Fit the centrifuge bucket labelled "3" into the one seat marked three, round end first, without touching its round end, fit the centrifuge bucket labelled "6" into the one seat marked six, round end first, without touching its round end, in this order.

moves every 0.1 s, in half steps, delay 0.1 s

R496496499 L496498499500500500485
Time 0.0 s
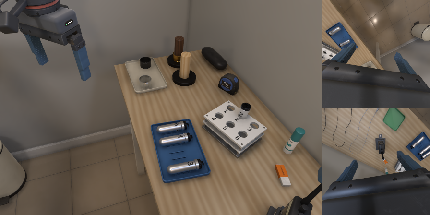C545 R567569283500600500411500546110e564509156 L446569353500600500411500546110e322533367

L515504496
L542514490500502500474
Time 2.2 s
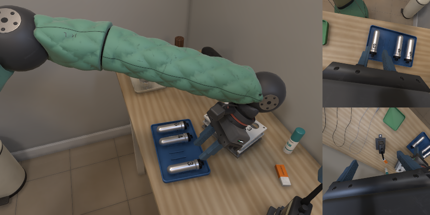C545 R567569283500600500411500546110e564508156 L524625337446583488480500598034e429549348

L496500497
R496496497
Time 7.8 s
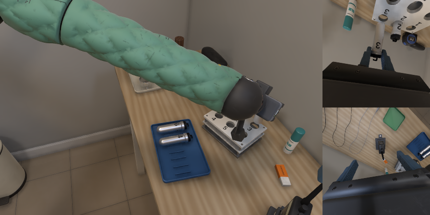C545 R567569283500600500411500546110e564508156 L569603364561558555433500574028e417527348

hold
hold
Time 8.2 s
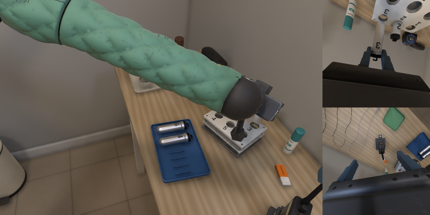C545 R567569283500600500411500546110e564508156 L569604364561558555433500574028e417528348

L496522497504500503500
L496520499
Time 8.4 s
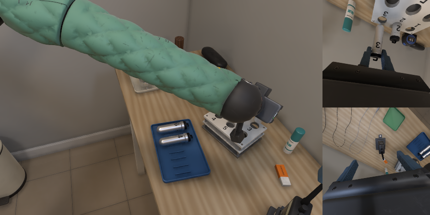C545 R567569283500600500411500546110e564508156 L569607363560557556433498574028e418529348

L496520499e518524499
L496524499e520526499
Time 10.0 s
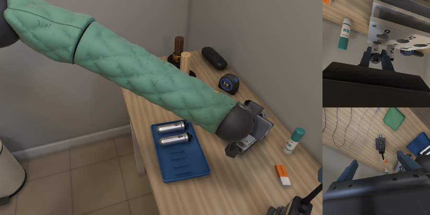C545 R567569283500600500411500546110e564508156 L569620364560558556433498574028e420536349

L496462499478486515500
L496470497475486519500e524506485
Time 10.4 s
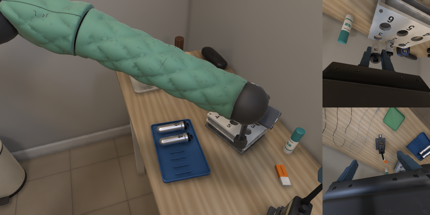C545 R567569283500600500411500546110e564508156 L569613363545575548425502567028e423533346

L496474499471484518500
L496472497473486518500
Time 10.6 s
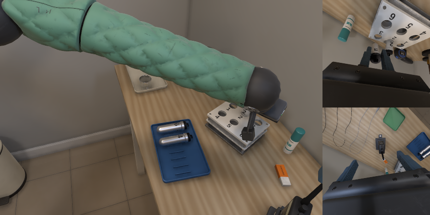C545 R567569283500600500411500546110e564508156 L569611364537583542422504562028e424535346

L498472498473486518500
L498474500473486518500
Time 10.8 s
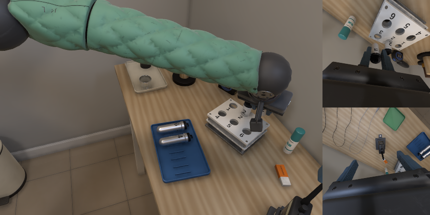C545 R567569283500600500411500546110e564508156 L569609363531588537419504559028e427537345

L498476500475486519500
L500472500475486519500
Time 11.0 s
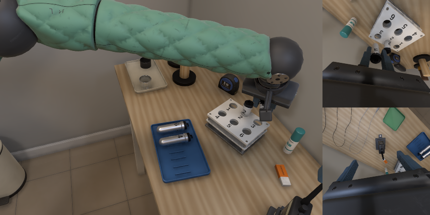C545 R567569283500600500411500546110e564508156 L569606364521594527415504553028e430540344

L500474498473486518500e564540461
L502476500473484518500
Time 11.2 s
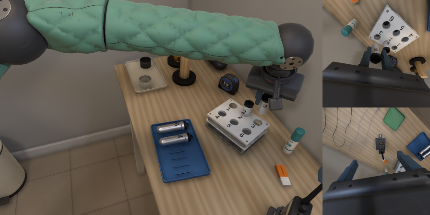C545 R567569283500600500411500546110e564508156 L569604364515596521413503549028e435543341

L502488500473484518500
L502504498475486519500
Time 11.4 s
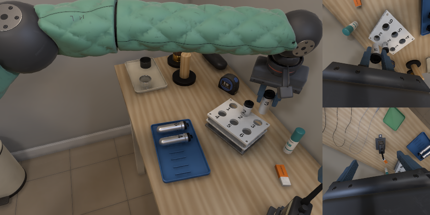C545 R567569283500600500411500546110e564508156 L570602364508599512410502544028e441546337

L498520498478488515500
L496524497482490514500
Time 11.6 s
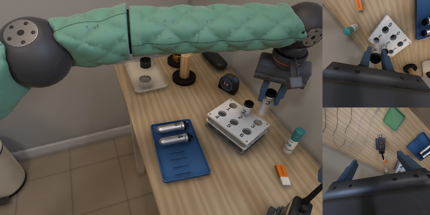C545 R567569283500600500411500546110e564508156 L571604363500600501408499538028e446552333

L494516499489494507500
L494504497
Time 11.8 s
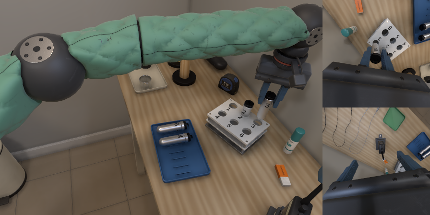C545 R567569283500600500411500546110e564508156 L571607364496600496407498537028e449555331

hold
L494496497
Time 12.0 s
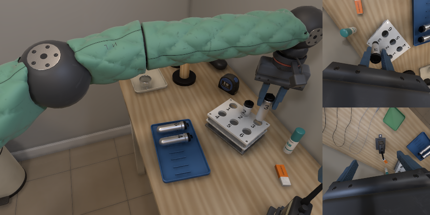C545 R567569283500600500411500546110e564508156 L571607364497600496407498536028e449555331

hold
L494506497
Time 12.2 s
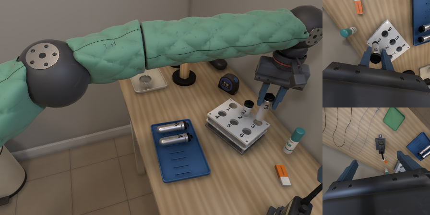C545 R567569283500600500411500546110e564508156 L571607364497600496407498536028e449555331

L494512497
L494514497
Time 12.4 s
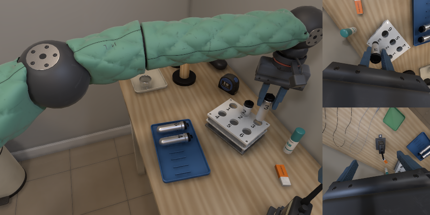C545 R567569283500600500411500546110e564508156 L571608363497600496407498536028e449556332

L494512499
L494514499
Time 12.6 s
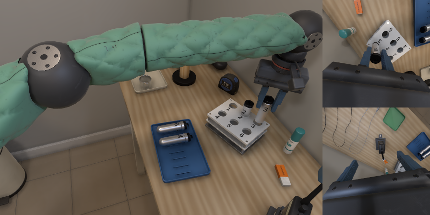C545 R567569283500600500411500546110e564508156 L571610363497600496407498536028e449557332

L494516499
L494510497
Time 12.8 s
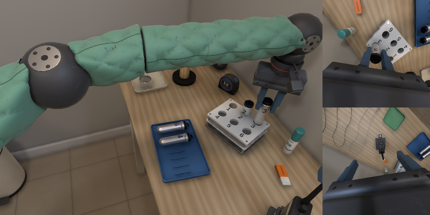C545 R567569283500600500411500546110e564508156 L570612364497600496407498536028e449558333

hold
hold
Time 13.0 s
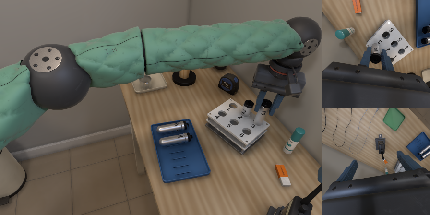C545 R567569283500600500411500546110e564508156 L570613363497600496407498536028e448558333

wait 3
L494496497
hold
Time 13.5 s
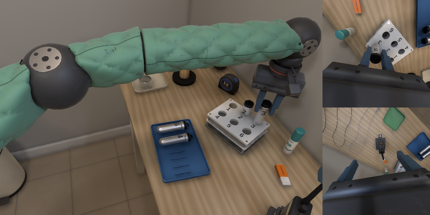C545 R567569283500600500411500546110e564508156 L570613363497600496407498536028e448558333

L494494497
hold
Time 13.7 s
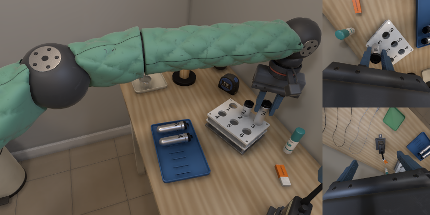C545 R567569283500600500411500546110e564508156 L570613363497600496407498536028e448558333

hold
L494506497
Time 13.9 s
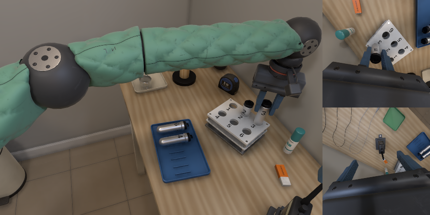C545 R567569283500600500411500546110e564508156 L570613363497600496407498536028e448558333

L494516497502500500500
L494524497e527526478
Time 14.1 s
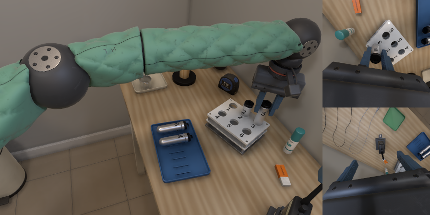C545 R567569283500600500411500546110e564508156 L570614363497600497407498536028e448559334

L496524497
L496522497
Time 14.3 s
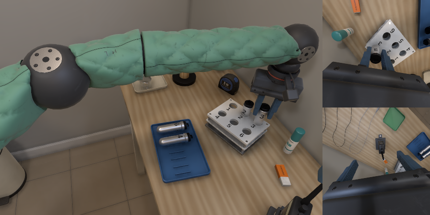C545 R567569283500600500411500546110e564508156 L570617363497600497407498536028e448559333

L494520497
L494516497
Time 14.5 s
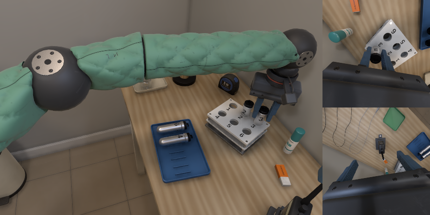C545 R567569283500600500411500546110e564508156 L570620363496600497407498536028e448560334

L494510497
L494504497
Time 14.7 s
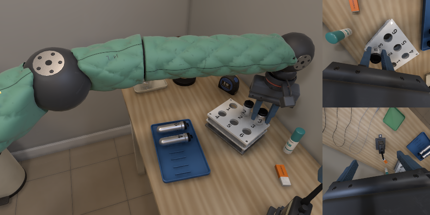C545 R567569283500600500411500546110e564508156 L570622363497600497407498536028e448561334

hold
hold
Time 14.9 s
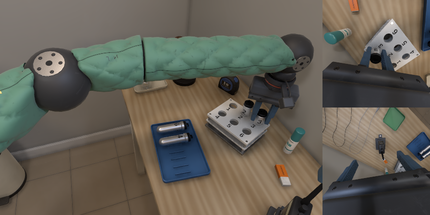C545 R567569283500600500411500546110e564508156 L570622363497600497407498536028e448561334

L496498497500500500518
hold
hold
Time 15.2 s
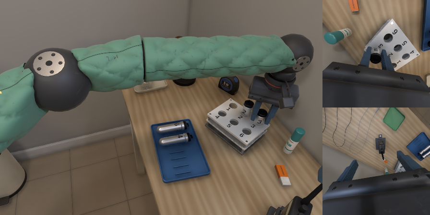C545 R567569283500600500411500546110e564508156 L570622363497600497407498536038e448561334

L494496499
hold
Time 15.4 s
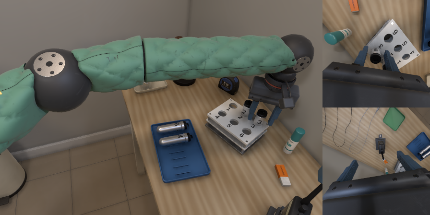C545 R567569283500600500411500546110e564508156 L570622363497600497407498536046e448561334

hold
hold
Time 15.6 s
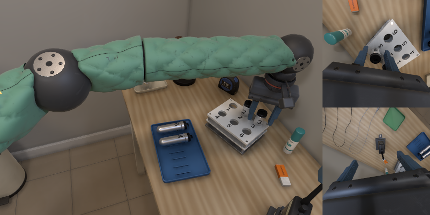C545 R567569283500600500411500546110e564508156 L570622363497600497407498536046e448561334

L494466497
L490436497
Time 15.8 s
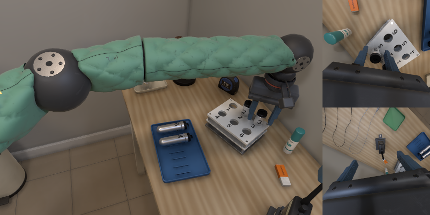C545 R567569283500600500411500546110e564508156 L570618363497600497407498536046e448560334

L471424502498506502500
L449436505495514503500e484474510
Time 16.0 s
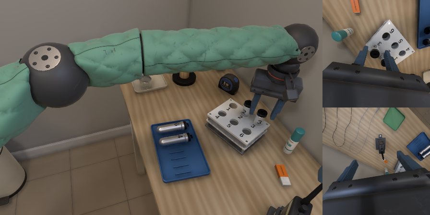C545 R567569283500600500411500546110e564508156 L567611363496600496408497539046e446556335

L432458509493522507500
L428480508493530509488
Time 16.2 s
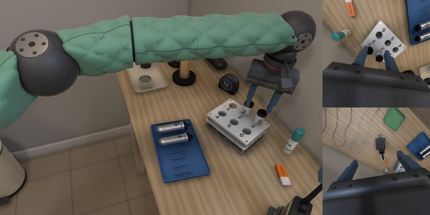C545 R567569283500600500411500546110e564508156 L562607364494600495410497544046e440551339

L426498508490534511500
L428502508488536510500
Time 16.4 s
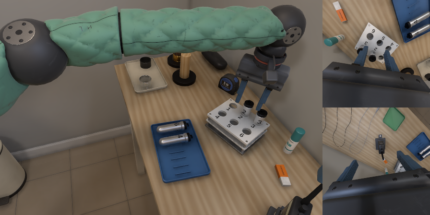C545 R567569283500600500411500546110e564508156 L555607365490599493417495555034e435551344

L428506508488536512500e479514521
L428510508490536513500e483512518
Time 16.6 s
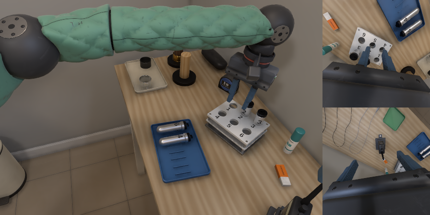C545 R567569283500600500411500546110e564508156 L547608366484598491425494566034e430551348

L428512508490534511500e479516521
L428514508490534511500e477522523
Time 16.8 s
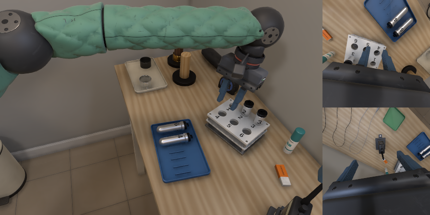C545 R567569283500600500411500546110e564508156 L540610367479597490434494575034e425551351

L430516508488534510500e483520520
L432520509488536512500
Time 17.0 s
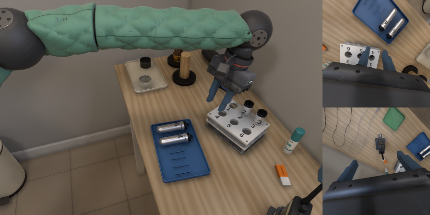C545 R567569283500600500411500546110e564508156 L531612368473596489447495585034e421551354

L432526509490536511500
L437530505490534511500
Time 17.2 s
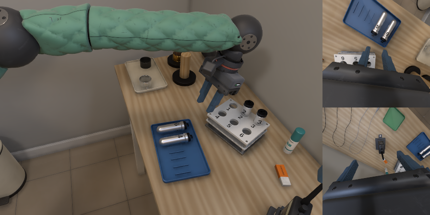C545 R567569283500600500411500546110e564508156 L526614369469595489456496590034e417552357

L438534507490534511500
L443542506490534511500e492526511
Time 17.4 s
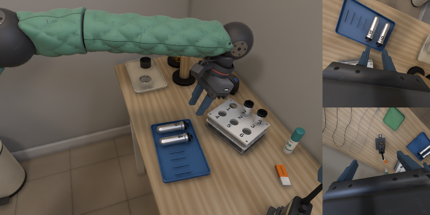C545 R567569283500600500411500546110e564508156 L520618370464593490467497594034e414554360

L455550506493524507500
L469550502495514505500
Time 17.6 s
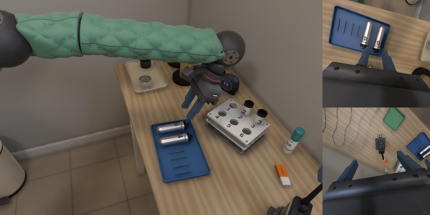C545 R567569283500600500411500546110e564508156 L515624371461592491477499597034e411556362

L486532500
hold
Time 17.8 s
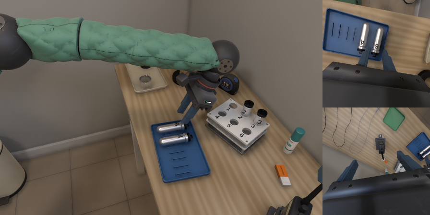C545 R567569283500600500411500546110e564508156 L514628371459591491479500598034e411559362

hold
hold
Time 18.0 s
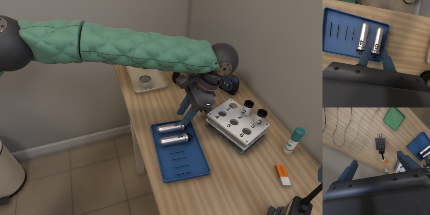C545 R567569283500600500411500546110e564508156 L514628371459591491479500598034e411559362

L496514499
L498532500500502500500
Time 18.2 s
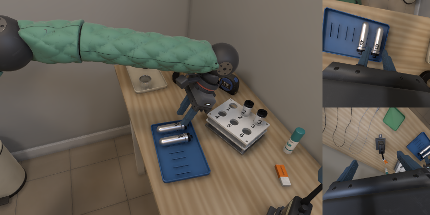C545 R567569283500600500411500546110e564508156 L514630371460591491479500598034e411559363

L498540500
L498536498
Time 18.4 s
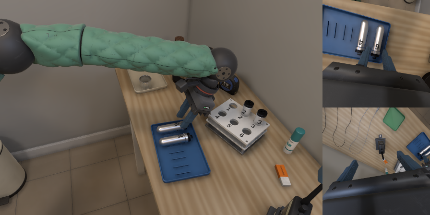C545 R567569283500600500411500546110e564508156 L514634371459591492480500598034e411562363

L496526497e517522494
L496518497
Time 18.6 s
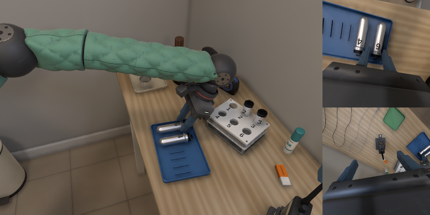C545 R567569283500600500411500546110e564508156 L514637371459591492480500598034e411564363

L496508499
hold
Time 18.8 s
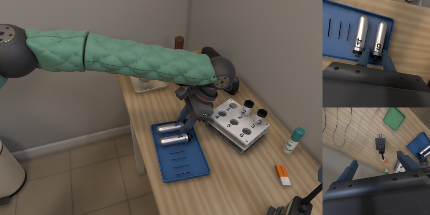C545 R567569283500600500411500546110e564508156 L514639371459591492480500598034e412564363

hold
L498498500500500498466
hold
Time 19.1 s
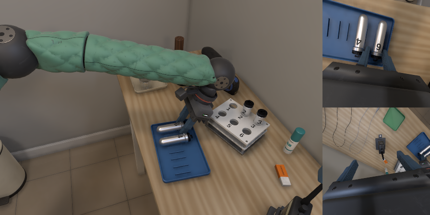C545 R567569283500600500411500546110e564508156 L514639371459591492480500598034e411564363

hold
hold
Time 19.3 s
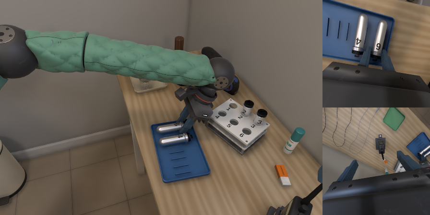C545 R567569283500600500411500546110e564508156 L514639371460591492480500598028e411564363

hold
hold
L507468495503500494500
